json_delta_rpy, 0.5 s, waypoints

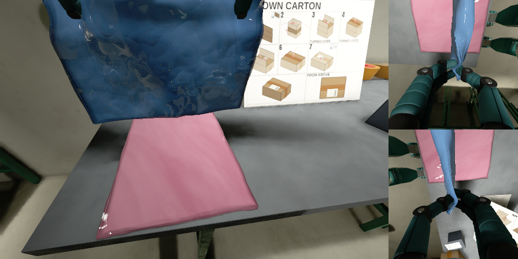R 398 -90 246, 1 0 -100, 100 0 1, 0, tips 0 -7 145, 12 4 146, -12 5 146. L 400 87 247, 0 1 -100, -100 -1 0, 0, tips 0 12 145, 12 -2 146, -12 -1 146. Base. Head -7 40. Camera 192 -11 235, 76 -9 -65, -12 -99 0

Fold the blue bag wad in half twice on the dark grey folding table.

{"right": {"position": {"x": 0.7, "y": -0.2, "z": 1.1}, "rotation": {"roll": -0.1, "pitch": 0.0, "yaw": 0.0}, "thumb": {"thumb_x": 0.0, "thumb_y": 25.3, "thumb_z": -15.2}, "index": {"index_x": 0.0, "index_y": -19.2, "index_z": -10.4}, "middle": {"middle_x": 0.0, "middle_y": -20.0, "middle_z": -10.3}}, "left": {"position": {"x": 0.2, "y": 0.3, "z": 0.9}, "rotation": {"roll": 0.0, "pitch": -0.1, "yaw": 0.0}, "thumb": {"thumb_x": 0.0, "thumb_y": -24.1, "thumb_z": -13.1}, "index": {"index_x": 0.0, "index_y": 17.8, "index_z": -10.0}, "middle": {"middle_x": 0.0, "middle_y": 20.1, "middle_z": -11.4}}, "base": {"forward": -3.0, "left": -17.1, "turn_left": 0.0}, "head": {"pan": 0.1, "tilt": -0.1}}
